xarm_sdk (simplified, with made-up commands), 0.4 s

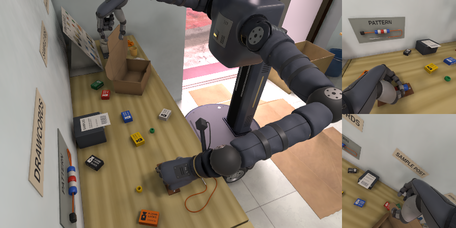R 588 86 300, 0 0 -100, 100 0 0, 21, tips 15 22 124, 15 72 125, 6 44 75, -10 40 66, -21 39 59. L 514 472 35, 3 -57 -82, -100 -6 0, 3, tips 15 -35 124, 16 -61 125, 6 -45 63, -10 -43 56, -22 -42 51. Base. Camera 625 849 628, -23 -70 -68, -95 30 1
right.set_servo_cartesian([588.1, 86.5, 300.3, -180.0, 0.0, 90.0])
right.set_gripper_position(182)
right.move_thumb(15.1, 22.3, 124.0)
right.move_index(15.2, 71.9, 124.9)
right.move_middle(6.4, 43.7, 74.7)
right.move_ring(-9.9, 39.9, 66.5)
right.move_little(-21.3, 38.7, 59.2)
left.set_servo_cartesian([514.1, 472.0, 34.8, 179.9, -35.0, -86.3])
left.set_gripper_position(26)
left.move_thumb(15.2, -35.0, 124.2)
left.move_index(15.9, -61.1, 125.0)
left.move_middle(6.4, -44.8, 62.7)
left.move_ring(-10.4, -43.1, 55.8)
left.move_little(-22.1, -41.9, 50.8)
base.move(0.0, 0.0, 0.0)

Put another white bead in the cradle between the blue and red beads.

right.set_servo_cartesian([588.1, 86.4, 300.3, -180.0, 0.0, 90.0])
right.set_gripper_position(184)
right.move_thumb(15.2, 22.0, 124.0)
right.move_index(15.1, 72.0, 124.9)
right.move_middle(6.4, 43.7, 74.8)
right.move_ring(-10.1, 39.9, 65.9)
right.move_little(-21.0, 38.7, 59.0)
left.set_servo_cartesian([514.1, 471.9, 34.9, 179.9, -35.0, -86.3])
left.set_gripper_position(80)
left.move_thumb(15.3, -31.5, 124.4)
left.move_index(15.8, -66.1, 125.3)
left.move_middle(6.4, -44.8, 62.6)
left.move_ring(-10.8, -42.6, 55.6)
left.move_little(-21.6, -41.5, 51.2)
